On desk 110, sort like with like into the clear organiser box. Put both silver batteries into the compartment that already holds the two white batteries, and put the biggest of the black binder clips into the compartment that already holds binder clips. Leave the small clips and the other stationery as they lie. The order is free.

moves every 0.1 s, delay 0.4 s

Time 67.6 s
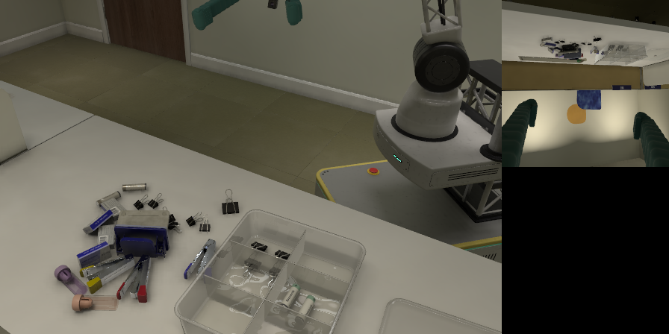C534 R492576506475507403596487474190e587461592

hold
R500502500
R500507500e500507500
R500514500e501515500
R500521500e500521500
R500526500e495523501
R500526500e495523501
R500523500e498522500
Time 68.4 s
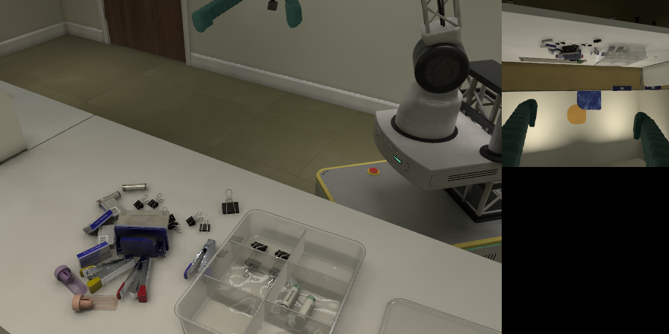C534 R492579506475507403596487475190e586464592

R500520500e502521500
R500521500e501521500
R500521500e501521500
R500522500e500521500
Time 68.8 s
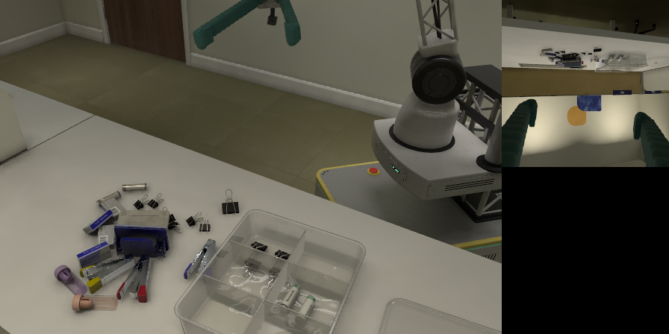C534 R492590506475507403596487474190e585474592

R500520500e502521500
R500521500e502521500
R501521500e502521500
R500518500e504520499
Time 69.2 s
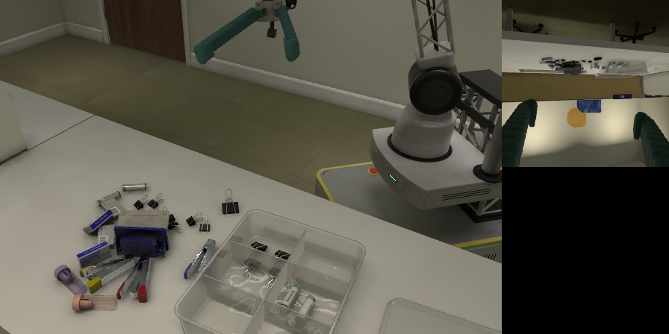C534 R492599506475507403596487475190e585483592

R500511500e507516498
hold
hold
hold
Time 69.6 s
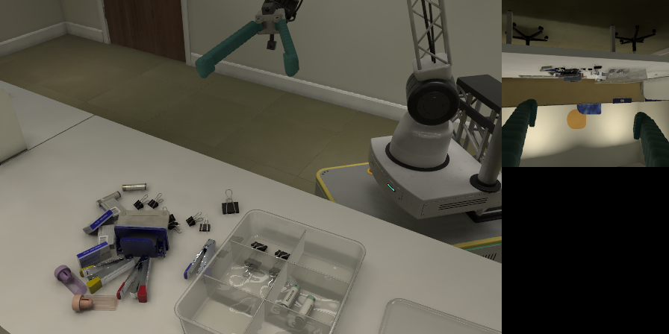C534 R492608506475507403596487475190e585492592

hold
hold
R500501497501499503460
R500501494503499506460
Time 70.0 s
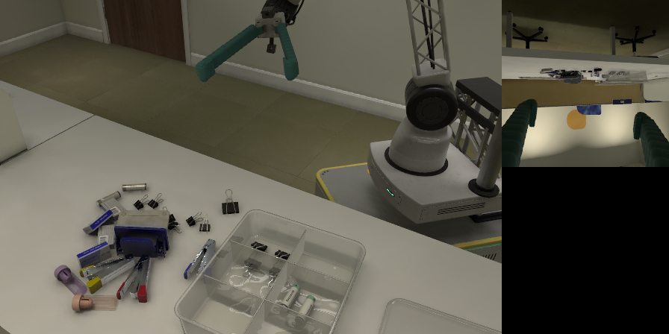C534 R492608506475507403596487475190e587493592

R499501491505498509460
R500500489506497512500
R499501487506497515460
R499501486507496517460
R499502485507496517460
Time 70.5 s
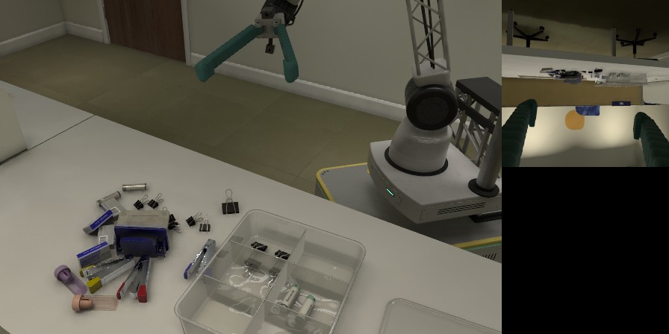C534 R492609504476508403597493475189e588493590

R499501484507496517460
R499501485507495518460
R499501485507495518460
R499502485507495517460
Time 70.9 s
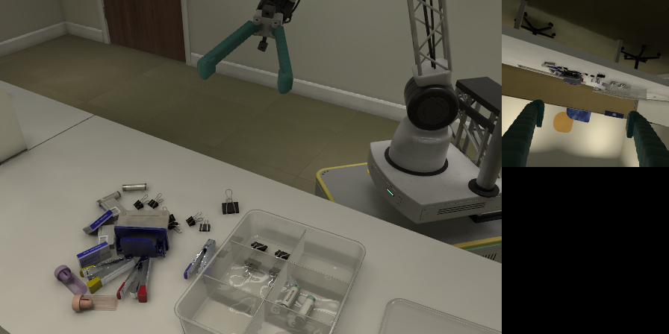C534 R492609499479513403597517482155e590492587

R499502484507495517460
R498501485506494518460
R499501485506494518460
R499501485506494517460
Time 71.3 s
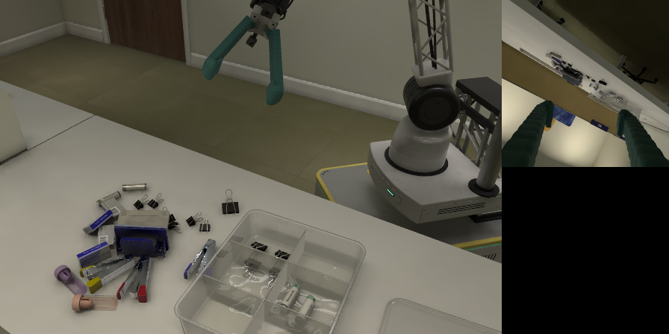C534 R491610492483518403590543492119e592492584

R500500484506494517460
R499502485506494517460
R499501485506494518460
R498501485506493517462
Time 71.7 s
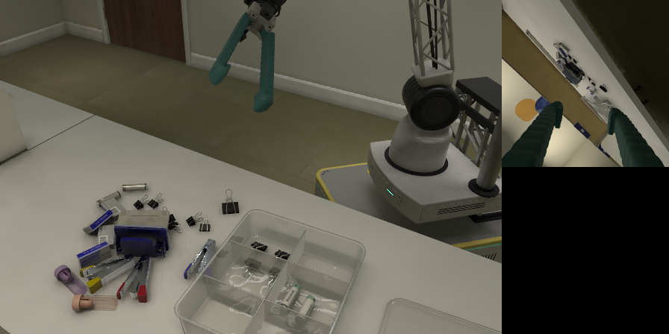C534 R491610486486523404576564504083e593491582

R499501485506493517500
R499502485505492517500
R500501485504492517500
R498501485504492517500
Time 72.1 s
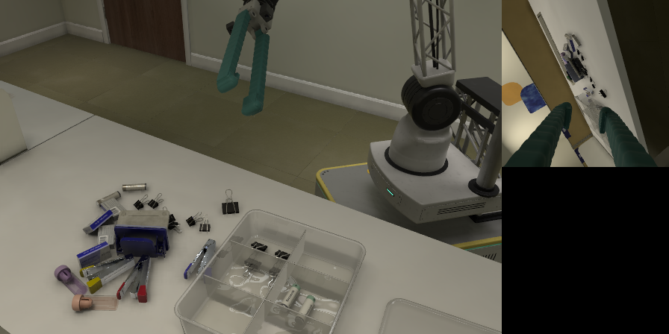C534 R490611479489529405557581518047e595491579

R499500485504492517500
R499501485504492517500
R499501485504492517500
R499502485504491517500
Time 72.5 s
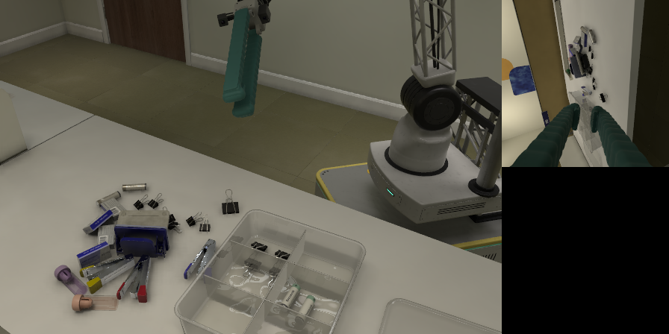C534 R490611472492534406533590530023e594491577

R499502485504491517500
R499501485504491517500
R500501485504491517500
R499501486503490516500
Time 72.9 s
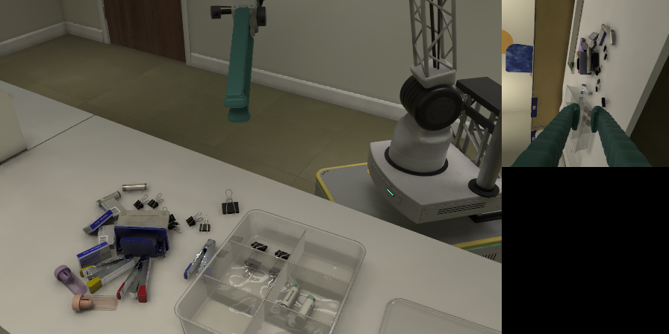C534 R489612466495538408505592538023e594491574

R499502485503490516500
R498503486503490516500
R499502485503490517500
R499504486503490516500
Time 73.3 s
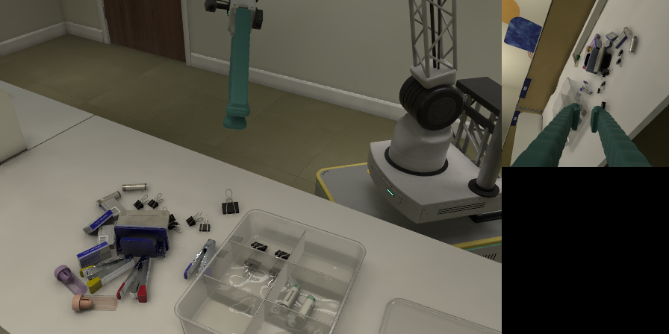C534 R489612460498543410477588542023e593491572

R499503485503490516500
R499505486503489516500
R499504486502489516500
R500505486502489516500
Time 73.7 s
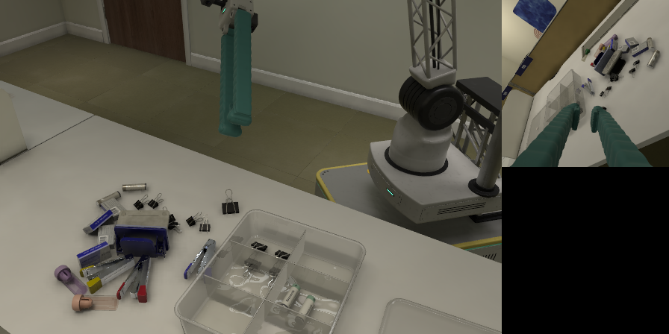C534 R488614453501548412451577541023e591492569

R500505486502489516500
R499505487502488515500
R499507487502488515500
R499507487502488515500
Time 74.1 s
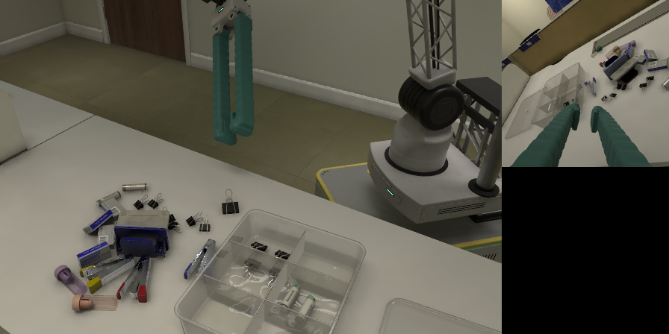C534 R488616447504552415429561534023e589493566

R500508487502488515500
R500509488502488515500
R500510490502488515500
R500511491501488515500
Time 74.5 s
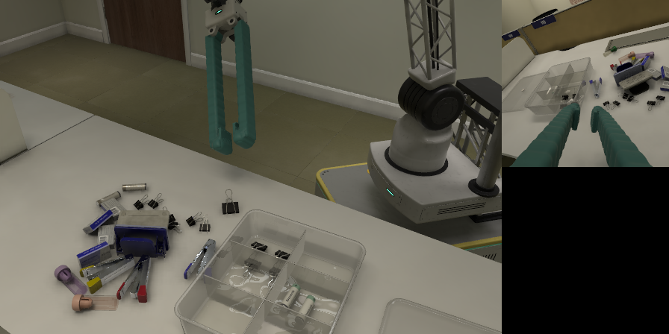C534 R487618442506556418412542522023e586494562

R500512492501488514500
R500511494501489513500
R500510495501490511500
R500507497501492508500
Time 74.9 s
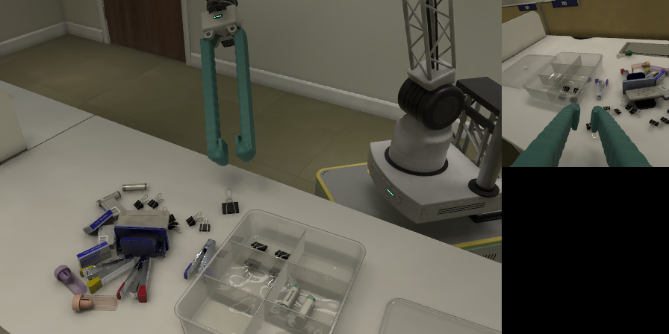C534 R488622437508561421402521506023e583495559

R500505498501495505500
R501502500500497503500
hold
hold
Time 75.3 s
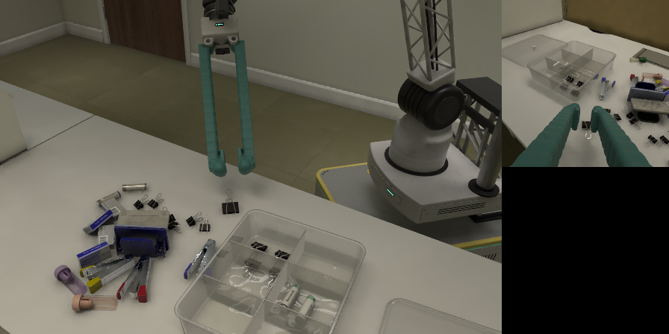C534 R487627434510563423401504490023e581497557

R500500500
hold
R498502497
R496504492
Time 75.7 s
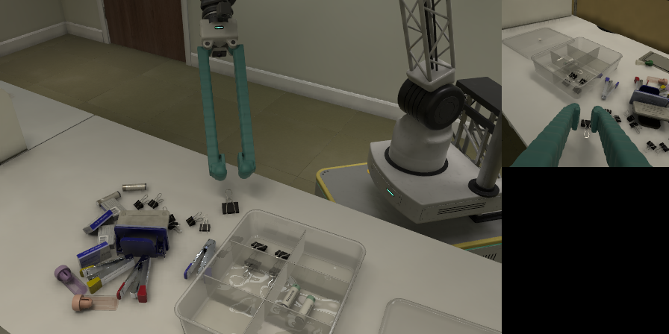C534 R488628434510564424401500486023e580497556

R495509490
R496514492
R497516495
R499513498
R500510500
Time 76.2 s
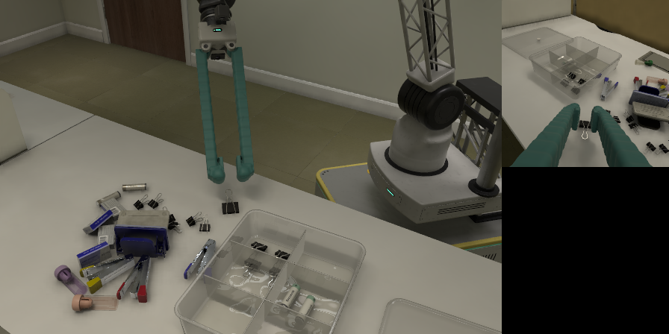C534 R486630431511564424401500486023e578498555

R500507500
R500504500
R500502500
hold
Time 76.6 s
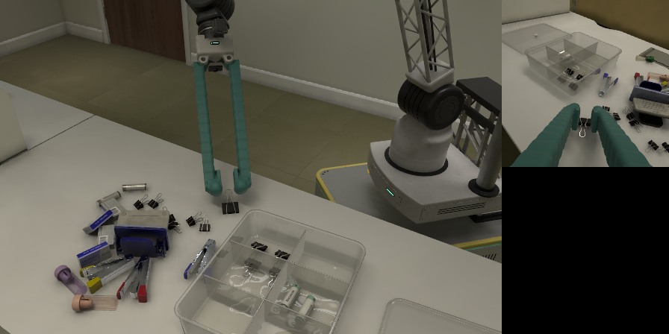C534 R486635430511564424401500486023e574499553

hold
R500499500500500500484
hold
hold
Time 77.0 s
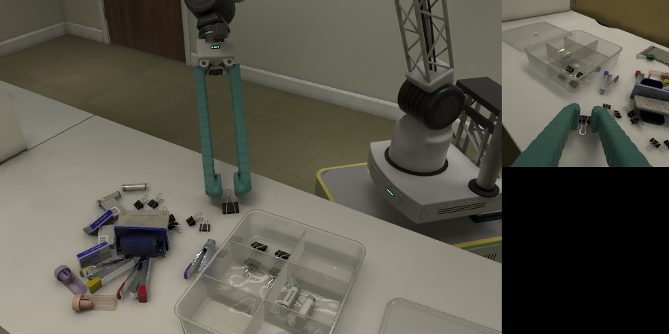C534 R486637430511564424401500486023e574500553

hold
hold
hold
hold
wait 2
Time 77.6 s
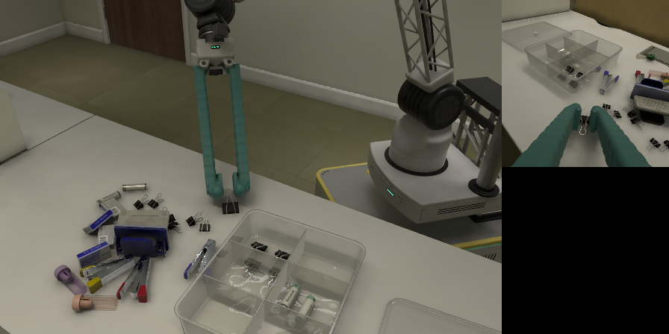C534 R486637430511564424401500486013e574500553

hold
hold
hold
R500491500
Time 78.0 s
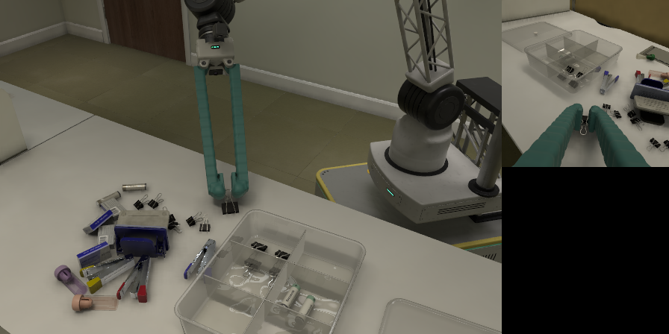C534 R486637430511564424401500486011e574500553

R500481500
R501470499501502500500
R503464496501505500500
R506462487501510501500
R510467478502514501500
R513477471503517500500
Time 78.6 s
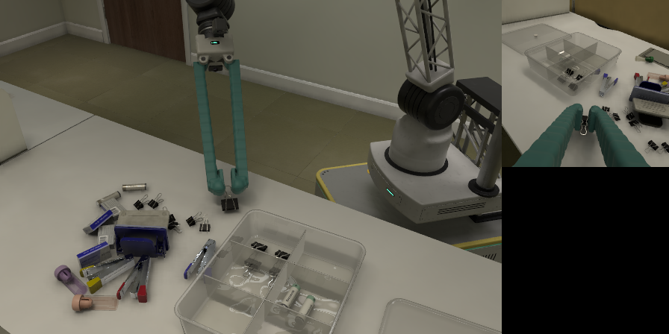C534 R485632430510564424401500487011e578498554

R515487467503517500500
R516496466502517500500
R516500467502517500500
R515501468502515500500
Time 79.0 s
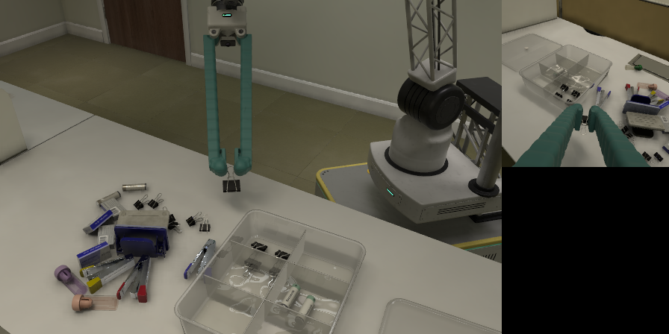C534 R488617423499567426400500502011e596492556

R515502469502514500500
R514503470501512499500
R514504471500511499504
R512507475500508499500
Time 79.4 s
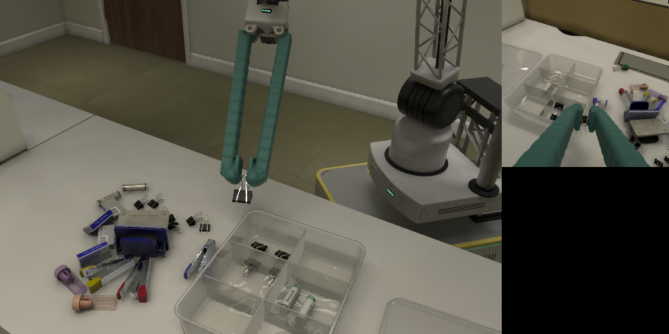C534 R495616409481570431404500527011e608490555

R509508482500505499500
R505508490
R502504496
hold
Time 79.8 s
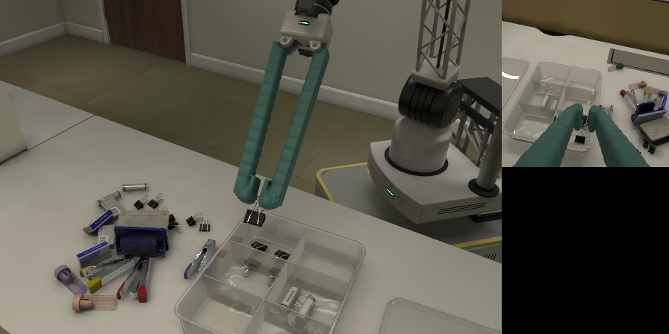C534 R501617396469572437410499543011e611490550

hold
hold
hold
hold
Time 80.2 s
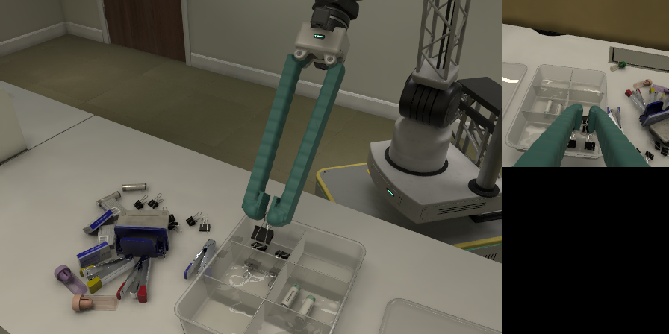C534 R502620393468572438411500546011e611491548

R502505504
R503511507
R502517506
R501521503
R500522501
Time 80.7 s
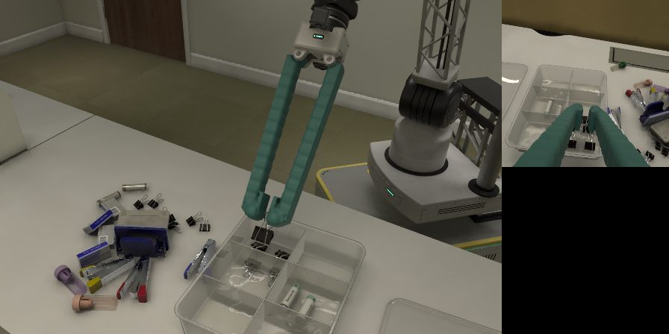C534 R503620393468572438411500546011e611491548

R500517501
R500512501
R500507500
R500504500
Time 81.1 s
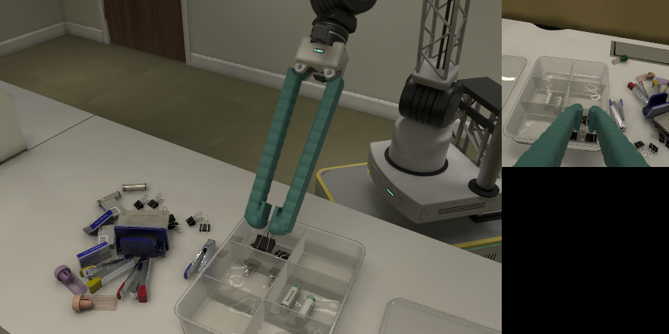C534 R503628395468572438411500546011e609491546

R500501500
hold
hold
hold
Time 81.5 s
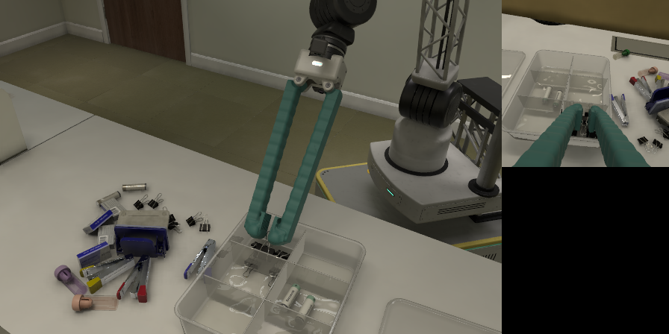C534 R503632395468572438411500546011e608492545

R500500500500499500510
R500500500500499500507
R500499500500500500500
hold
hold
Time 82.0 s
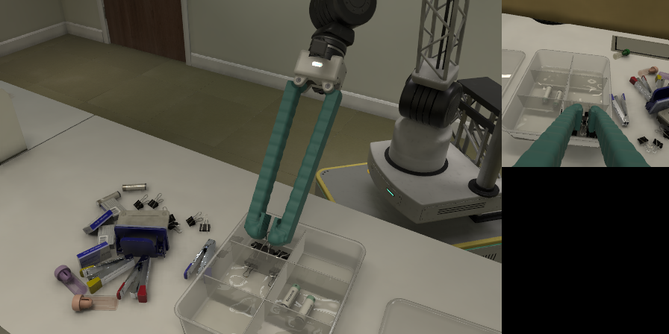C534 R503632395469572438411500545011e608492545

hold
hold
hold
R500490501
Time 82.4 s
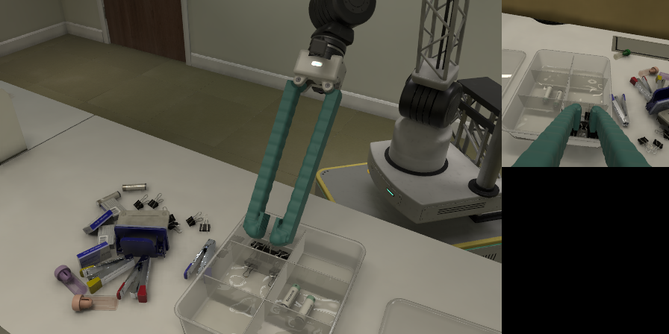C534 R503632395469572438411500545019e608492545

R498480502500501500505
R490473507500503500500
R481477513499506500500
R469483522499510501500
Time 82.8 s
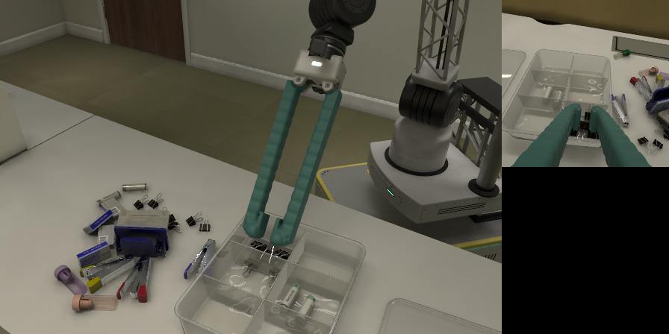C534 R503631395469572438411500545019e609491545

R463492527499514501500
R465497525499514501500
R471500521499513502500
R474501519499512502500
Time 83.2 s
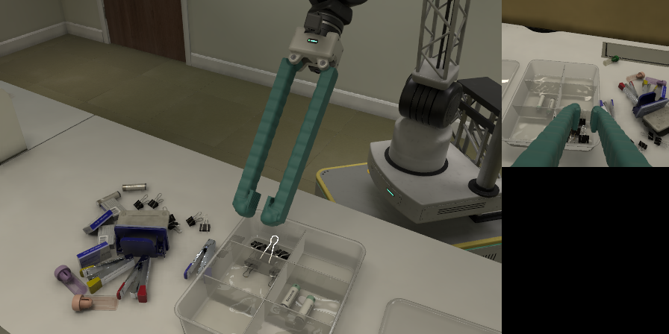C534 R496622400464572440415500552024e611490550

R477500517500512502500
R478499516500511501500
R478499516500511501500
R477500517500512501500
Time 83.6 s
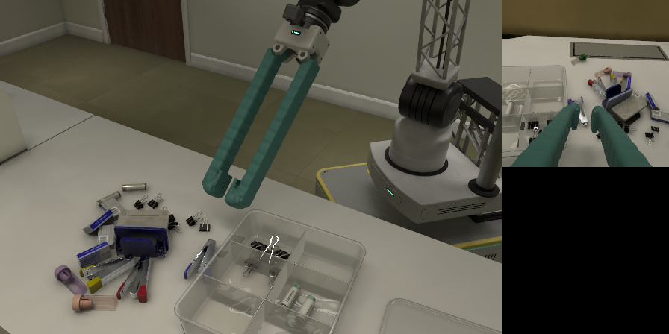C534 R483621409453570446426501567024e611490551

R477500516500512502500
R476499517500513502500
R474499519499514502500
R469499522499516502500
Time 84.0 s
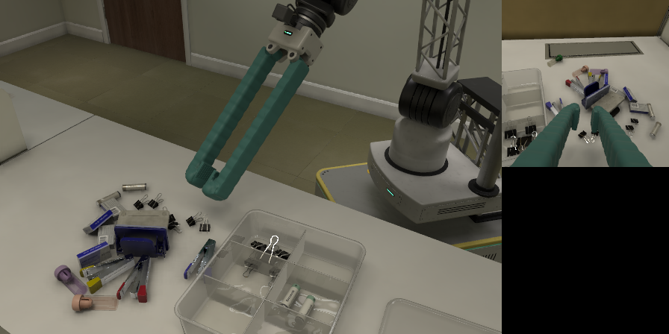C534 R474621416445569454437501577024e610490550

R465500525500518502500
R462500527500519503500
R461501528500519503500
R460505530500518503500
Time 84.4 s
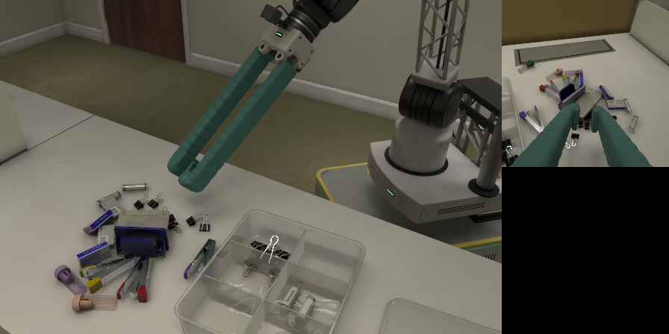C534 R463621424435568465453501588024e608491547

R462508528500516503500
R467513523500513502500
R476516517500509502500
R485517510501505501500
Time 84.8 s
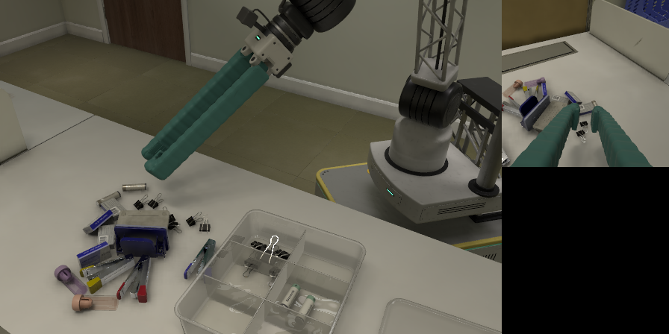C534 R447622436427566482476500597024e601494540

R493513504
R498507501500501501500
hold
hold
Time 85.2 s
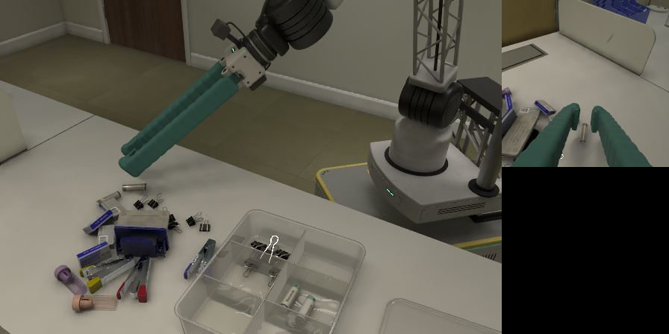C534 R436628443424565491489500599024e594497534

hold
R497509500
R494517499
R494522499
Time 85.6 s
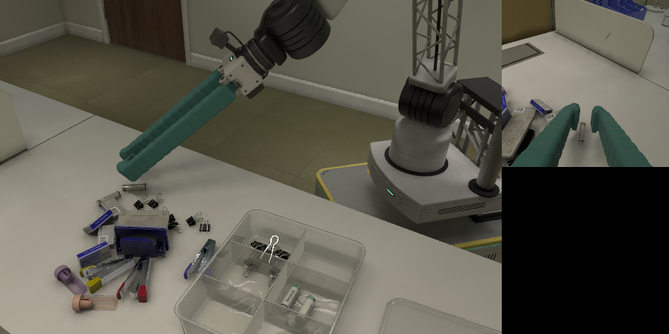C534 R436630443424564492490500599024e593498533

R497519499
R499516499
R500511500
hold
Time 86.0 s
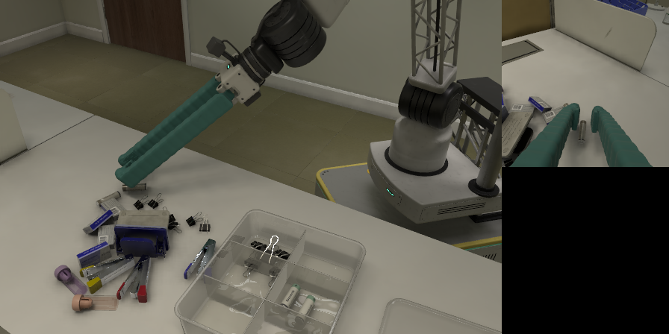C534 R434635443424564492490500599024e590499530

hold
hold
R500500500500501500484
hold
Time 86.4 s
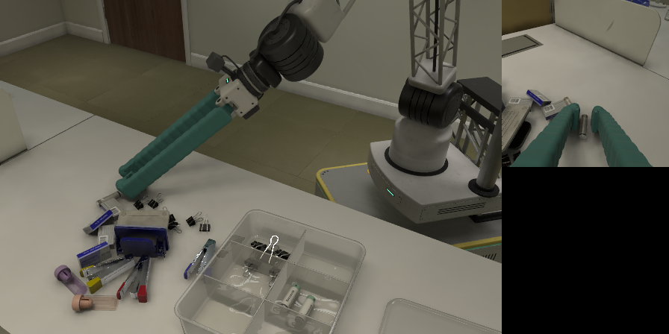C534 R434640443424564492490500599024e588501528

R500500500500500500500
hold
hold
hold
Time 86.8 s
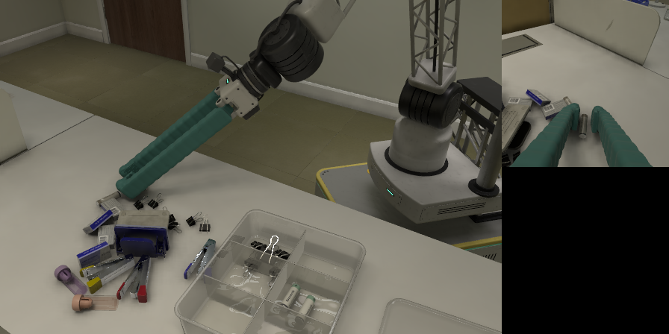C534 R434640443424564493491500600024e588501528

hold
hold
R500500500500500500496
hold
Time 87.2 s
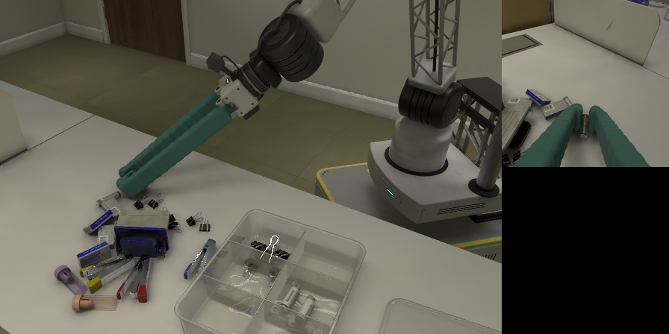C534 R434640443424564492490500600012e588501528

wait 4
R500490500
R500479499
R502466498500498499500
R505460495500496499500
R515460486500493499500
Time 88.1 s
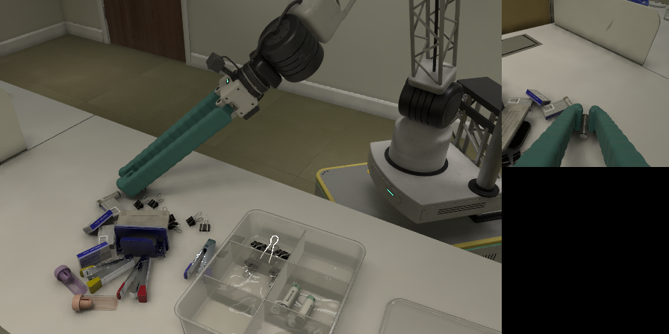C534 R434640443424564493490500600011e588500528

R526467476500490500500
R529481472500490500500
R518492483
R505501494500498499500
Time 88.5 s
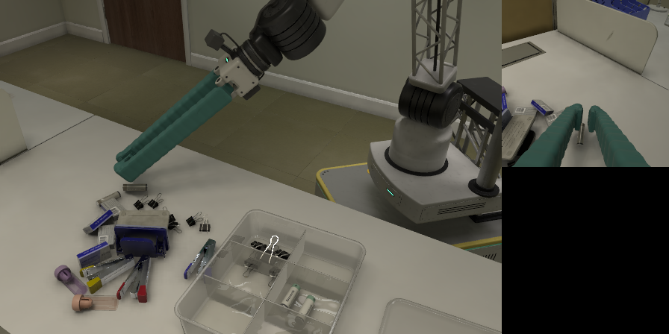C534 R435626441425565490486500599005e595497535

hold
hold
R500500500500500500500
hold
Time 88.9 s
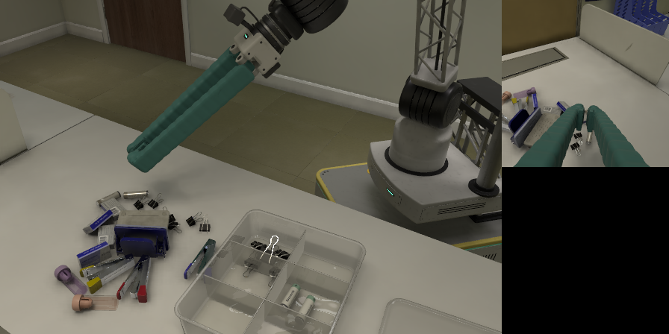C534 R444619432426565483477499597005e600495537

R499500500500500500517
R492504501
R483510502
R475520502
